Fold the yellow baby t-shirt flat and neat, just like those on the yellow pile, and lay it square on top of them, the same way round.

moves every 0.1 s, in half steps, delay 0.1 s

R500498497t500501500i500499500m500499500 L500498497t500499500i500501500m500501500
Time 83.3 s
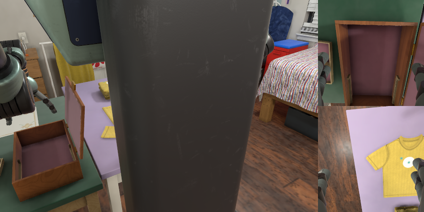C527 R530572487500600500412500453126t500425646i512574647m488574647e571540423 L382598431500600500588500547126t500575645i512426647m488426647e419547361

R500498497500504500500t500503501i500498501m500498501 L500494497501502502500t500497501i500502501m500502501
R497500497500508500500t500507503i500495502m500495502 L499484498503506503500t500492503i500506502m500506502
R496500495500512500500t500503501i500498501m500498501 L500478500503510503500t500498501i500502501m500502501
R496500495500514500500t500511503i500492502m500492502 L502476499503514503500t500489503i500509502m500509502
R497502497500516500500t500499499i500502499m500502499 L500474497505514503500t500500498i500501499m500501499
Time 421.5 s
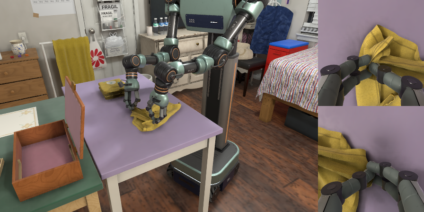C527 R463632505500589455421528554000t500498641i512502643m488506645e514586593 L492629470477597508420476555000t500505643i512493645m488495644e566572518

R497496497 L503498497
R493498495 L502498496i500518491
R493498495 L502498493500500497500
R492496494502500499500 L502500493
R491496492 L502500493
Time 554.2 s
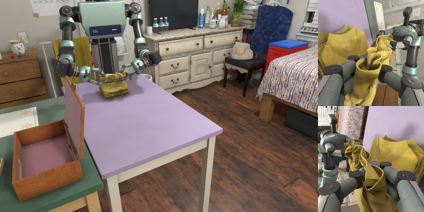C527 R419612555581544539473587459000t500490646i512504647m488505646e351587609 L442612568415535460461408503000t500508645i512492648m488492648e464598666

R502514496516508510500 L505512496520492504500
R500512494516508510500 L506514498520492504500
R502510496513510510500 L504512499517492504500
R500510497512510508500 L504510499515492503500
R500510500512508508500 L503508500514492501500
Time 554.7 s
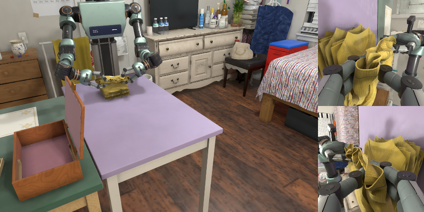C527 R420616553580545539462589475000t500490646i512504647m488505646e352585608 L443616567417538460465408484000t500508645i512492648m488492648e464597665

R499508498511506506500 L503506500513492502500
R500504500507504505500 L501506502510496502500
hold
hold
hold
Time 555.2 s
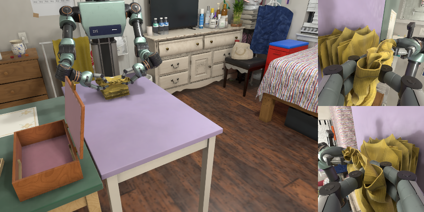C527 R420618553580546539458589483000t500490646i512504647m488505646e352583607 L443617566418541460467409475000t500509645i512492648m488492648e464597665

hold
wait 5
R497494503504502502500 L500496503504498502500
R497492505508504503500 L500494506508494503500
R497492508510506502500 L498492507510494505500
R497492508508504501500 L497492508507496505500
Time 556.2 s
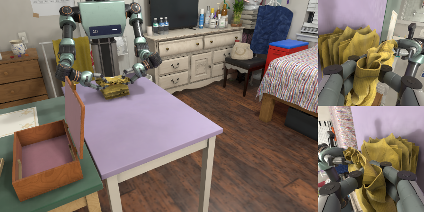C527 R420617553580545539456589487000t500490646i512504647m488505646e352585608 L443617566418541460469410471000t500508645i512492648m488492648e464598665

R495494507506502500500 L497494508
R495498507 L497498508
R495502510497498497500 L497500508497502500500
R495504510495498494500 L497504508495504497500
R497506508492496494500 L498508507493504495500
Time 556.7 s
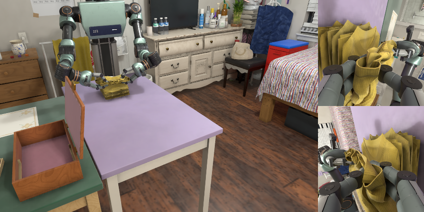C527 R419617555581543540457590489000t500490646i512504647m488505646e350586609 L442617568418540460470409470000t500509645i512492648m488492648e463599667

R497506505492494494500t500528483m500479489 L498510507492504497500t500473484
R500502503t500522488i500484491m500485492 L500506506493502498500t500479489i500518491m500518491
R501496502t500510495i500496496m500496497 L500504503t500492496i500506496m500506496
R503494503t500497499i500508499m500508500 L498500501t500505500i500495499m500495499
R501492504t500499499i500506499m500505500 L498496501t500503500i500497499m500498499
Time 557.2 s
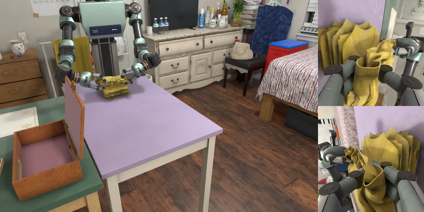C527 R419618555581542540461591484000t500490646i512506647m488506646e351586609 L442618569418540459467409476001t500509645i512492648m488491648e463599667

R501492504t500492500i500512500m500511500 L498494501t500509500i500490499m500492499
R503492503t500495500i500508500m500507500 L498494501t500505500i500492500m500495499
R503492503t500490500i500513500m500512500 L497492500t500510500i500486500m500489499
R501494504t500496500 L497494500t500504500
R501494504t500494500i500514501m500512500 L500494500t500506500i500485500m500491500
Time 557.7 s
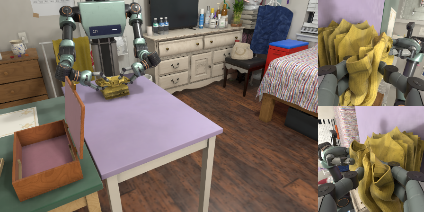C527 R419616556581542540461591484020t500481645i512517646m488518646e351587609 L441616568418540459467409476019t500520646i512484646m488483646e462599667

R503496503t500496500i500513501m500511500 L500494500i500486501m500492501
R503494503t500495500i500514501m500512500 L500494500t500505500i500484501m500491501
R503496503t500495500i500513500m500511500 L498496501t500505500i500485501m500495501
R501496504t500495500i500512500m500510500 L498496501t500505500i500485500
R500496503 L498496501i500486500
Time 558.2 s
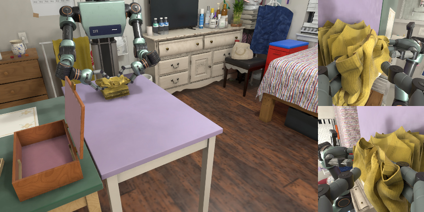C527 R420615556581542540461591484039t500474646i512529646m488530646e351587610 L441615568418540459467409476037t500526646i512473646m488472647e462599666

hold
Ri500505501m500503501 Li500491501
Ri500502501m500500501 Li500493501
Ri500500501m500498501 Li500495501
Ri500498501m500497501 Li500496501
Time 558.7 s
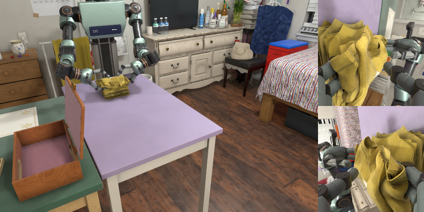C527 R420614556581542540461591484047t500471646i512535647m488535647e351587610 L440614568418540459467409476042t500529646i512467646m488472647e462599666

Ri500497501m500495500 Li500497501
Ri500495500m500495500 Li500498502
Ri500495500 Li500498501
Ri500495499m500497500 Li500499501
L498500501
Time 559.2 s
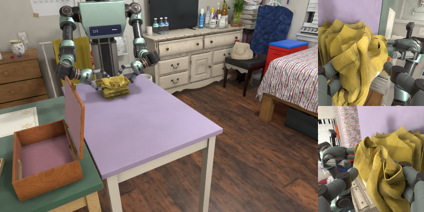C527 R420615556581542540461591484042t500471646i512530647m488529647e351587610 L441614568418541459467409476041t500529646i512469647m488472647e462599666

Li500500501
hold
Li500499500
Li500500499
hold
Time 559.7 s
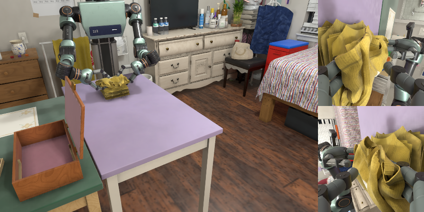C527 R420615556581542540461591484040t500471646i512528646m488528647e351587610 L441614568418541459467409475040t500529646i512471648m488472647e462599666

hold
hold
hold
hold
hold
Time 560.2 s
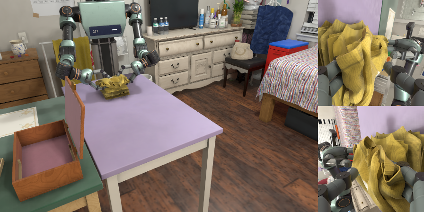C527 R420615556581542540461591484040t500471646i512528646m488528647e351587610 L441614568418540459467409476039t500529646i512473646m488472647e462599666

hold
L500498503
R497496503497502500500 L503498503502500499500m500501500
R494496500497504500500 L504498505
R494496500498504501500 L504496505499498498500
R494496500497504500500 L505496506499498498500
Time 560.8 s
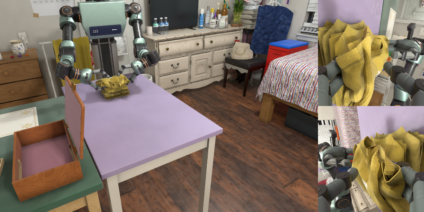C527 R419614556582543538460590484040t500471646i512528646m488528647e350588611 L441614568418541460466409475040t500529646i512472647m488473647e462599667

R493496501497504500500t500501500m500499500 L507496508500498497500t500499500m500501500
R492498499497504500500i500499500 L509498508500498497500i500502500
R490496498497504500500 L509498508500498497500i500503500
R489496496497504500500t500504499i500497499m500496499 L509496508500498497500t500496499m500503499
R486498496497504500500t500501500i500500501m500499500 L511496509500498497500t500499500i500501500m500501500
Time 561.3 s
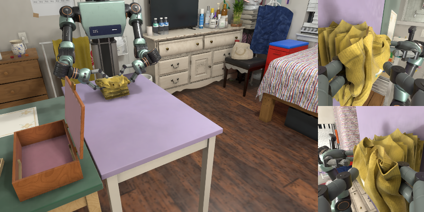C527 R417614555583544534460590483038t500472646i512527646m488527647e347590612 L443614569420543458465410474038t500528646i512473647m488473647e463600668

R486498496497506500500i500499500m500499500 L513498510500498497500i500501500
R486498496496506501500i500501500 L513498510500496497500t500500501
R483498496495504504500i500499500 L515498511500498494500i500501500
R481498493494504505500t500501500m500499500 L517498514500498494500t500499500m500501500
R478500490493504504500i500498500 L520500514502498493500i500501500
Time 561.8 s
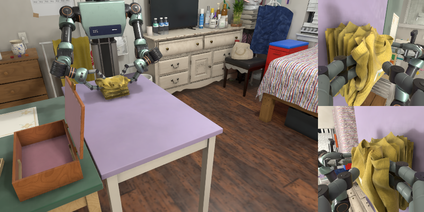C527 R413614553584546529457589482036t500473645i512527647m488526647e344592613 L447614571423547456462412473035t500526646i512474647m488474647e464601671

R475500490493504504500i500499500 L522500516502498493500i500501500
R475500490494504505500i500499500 L523500514501498492500
R478500490494504505500m500499500 L522500516501500492500i500501500
R482498494494502505500i500499500 L517500514502500493500
R487498498492502507500 L512498511502498493500t500499500m500501500
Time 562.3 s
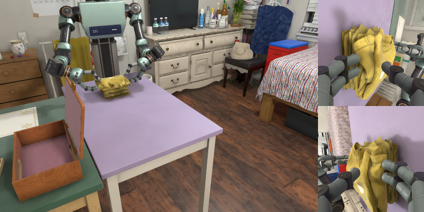C527 R407615549583552522453585478034t500474645i512525647m488525647e340592613 L453615575427553456456415471034t500526646i512475647m488475647e467602673

R490494501492502507500t500504499i500497499m500497499 L508494509502500490500i500501500
R491488502492500507500t500501500i500499500m500499500 L505488509502502490500
R493480504494498508500t500504499i500497499m500497499 L504480507503502492500i500501500m500501500
R494476505494498508500t500499500i500501500m500501500 L502476509505500490500t500499500
R495474507494500508500t500500501i500499500m500500501 L499472508502500490500i500501500m500501500
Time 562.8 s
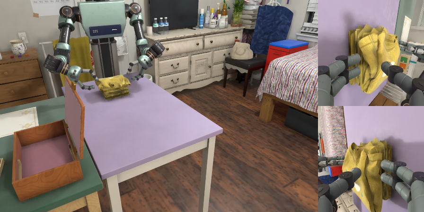C527 R404612549579558519447580472029t500477645i512523646m488523646e338593614 L455612577432560458449420469032t500525646i512476646m488476647e467602672

R495472507495500507500t500499501i500500501m500500501 L497472508502502493500
R495472507495498507500 L498474507502502493500
R497474505494498505500t500501499 L498474507502502493500t500499500
R498476507495498504500t500501500 L498476507503502495500i500501500m500501500
R498478507498500504500 L497478505502500496500
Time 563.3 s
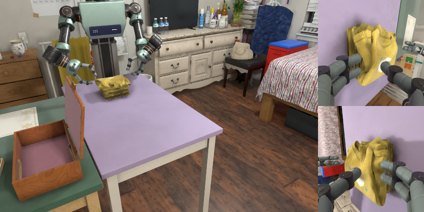C527 R403606550575564516443575468030t500476645i512523647m488523647e338592613 L455606579436566460443425468030t500524646i512477646m488477647e466600669

L498486504500500497500
R500494503
hold
hold
R508498503498498504500 L495498491503500497500t500501500i500499500m500499500
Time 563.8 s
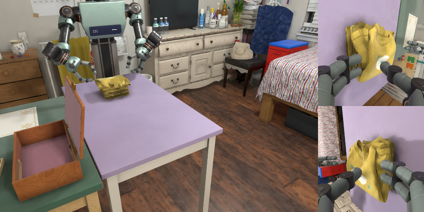C527 R403604550574565516441574468029t500477646i512523647m488523647e338592613 L455604579437567461442426467029t500523646i512478646m488478647e465600669

R517498504498496510500t500499500m500501500 L487498482506502495500t500502500
R522498505498496513500 L483500477509504492500
R524500503496496514500i500501500 L482500473511504491500t500502500i500498500m500498500
R525500505496496517500t500499500 L482502470512504490500
R529500506497496518500t500499500m500501500 L478502469514504488500t500502500i500498500m500498500
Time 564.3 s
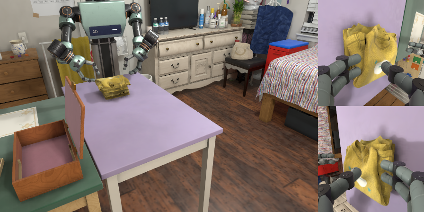C527 R409604551565574517434566464031t500476646i512524647m488524647e347590612 L451604572441574469436433463033t500526646i512476646m488476647e461593659

R529504506497496521500 L478504469515504487500
R529508506497494521500t500498500i500501500 L480506470515506484500t500502500i500498500m500498500
R526508506497494521500t500499500 L481508474515506484500
R524510506495494522500t500499500i500501500m500501500 L482510479517506486500t500502500i500498500m500498500
R516512507495494522500 L487512485517504486500
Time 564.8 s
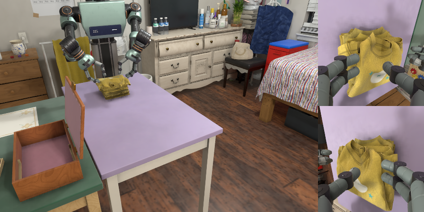C527 R416607552548586517425551458033t500474646i512525647m488524647e361586611 L445607564450585484425449458037t500528646i512474647m488474647e456581648

R512512505496496520500 L489512491512504487500
R508516506498498513500 L490514495506502492500
R505518506497500505500t500501500i500499500m500499500 L493518498502500496500t500499500
R504522505497500503500 L494522500
R503522503497500503500 L496524501502500499500
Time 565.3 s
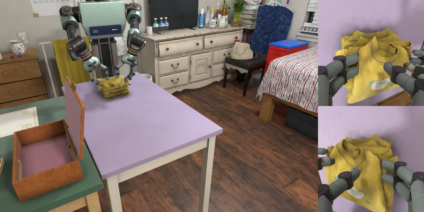C527 R418613553539591516421542456033t500475646i512524647m488525647e366586613 L443612562456589491421457456039t500528646i512473647m488473647e454576645

R503524503498500504500 L498522501
R503522503 L498520501
R501518504498500501500 L498518501499500498500
R500514503498500501500 L498516504
R500512503i500501500m500501500 L497514503
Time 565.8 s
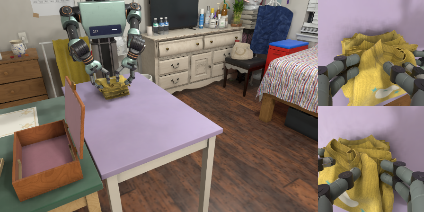C527 R418617553537592514420539455030t500475646i512522646m488522646e367587614 L443617562457590491421458456036t500528646i512475645m488474646e454576645

Li500497502
Rm500503501 L496512501501500502500
Ri500503501m500504501 Li500495503
Ri500504501 Li500494503m500497501
Rm500505502 Lm500496501
R503508503501500502500t500501500 L496510501i500493503
R503506503498500504500 L496506501503500497500
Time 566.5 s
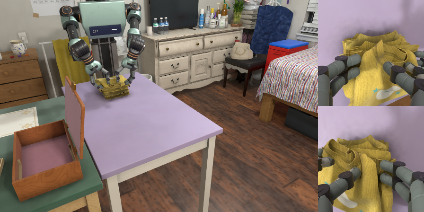C527 R418618553536592514419538454030t500475646i512522646m488522645e367586614 L443617562458590491421459455036t500528646i512476645m488475646e454576645

R503502503497500508500i500504502 L496502501506500495500i500492504m500496502
R501500504498500507500 L496502501505500496500i500492503
Rt500502500i500501502m500502502 Lt500498500i500497502m500500501
R500502503498500501500t500507498i500497499m500497499 Lt500496499i500503499m500503499
R500504503t500513495i500491497m500491497 Lt500497500m500504500
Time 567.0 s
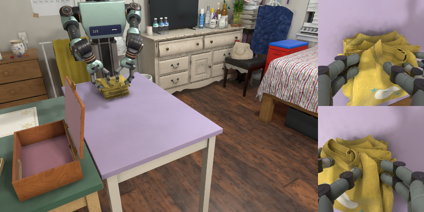C527 R418617553531594511418533453027t500478645i512522647m488522646e369586616 L443617562461592493419463454035t500526646i512475647m488474647e452575644

Rt500520492i500485495m500485495 L498506504500500503500t500496499i500505499m500505499
R503502503501500502500t500520492i500484495m500484495 L497506503t500490497i500508498m500509498
R503500503500500503500t500516493i500486495m500486495 L497504503498500504500t500499500i500500501m500502500
R501498504t500509497m500490498 Lt500492498i500504499m500506498
R501498504498500501500t500506499i500494499m500493499 L498502504498500504500t500501502i500499502m500500501
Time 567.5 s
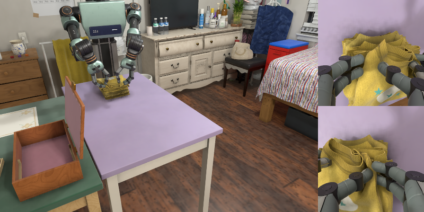C527 R419618553530595511417532453000t500495640i512509643m488510643e370587616 L443618562460591493420461455022t500520644i512481645m488480646e453575644

R500500503497500503500t500506498m500492498 Lt500497500i500501501m500502500
R500500503498500501500t500509497i500492498m500490497 L498502501498500504500t500490497i500507498m500508498
R500500503502500499500t500510496i500491497m500489496 Lt500479490i500516494m500517494
R498502501502500496500t500512494i500489496m500487495 L500502503498500504500t500477488i500518493m500520492
R498500501503500495500t500515492i500487494m500485493 L500500503497500505500t500483491i500515495
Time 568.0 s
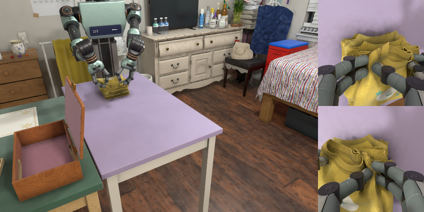C527 R419619553530595511418532453000t500495641i512508644m488510645e370587616 L442618562457590492421458455000t500505639i512492642m488491643e453576645

R500500503503500495500t500517491i500485494m500483493 L501500504497500505500t500487494i500512496m500513495
R501500502503500495500i500485493 L501500504497500505500
R500502503503500492500t500517490m500483492 L503500503495500507500t500487493i500512495m500513495
R500500503505500490500t500518490i500484493m500482492 L503500503494500508500t500486493m500514495
R498500501505502493500 L501500504495500507500t500485492i500513494m500514494
